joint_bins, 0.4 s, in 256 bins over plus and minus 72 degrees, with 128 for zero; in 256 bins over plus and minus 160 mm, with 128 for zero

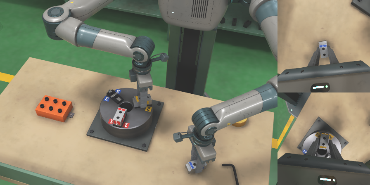R joints 87 29 -89 116 -92 91 -33, 516 -89 109, 0 0 -100, 87 50 0, 44. L joints 86 29 -99 82 87 -79 -1, 685 170 20, 0 0 -100, -82 -57 0, 32. Torso joints 728. Base. Camera 1361 171 1137, -63 -20 -75, -30 95 -1

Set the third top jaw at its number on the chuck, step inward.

129 128 129 128 129 128 128 87 130 128 129 129 129 126 128 43 128 128 128 128
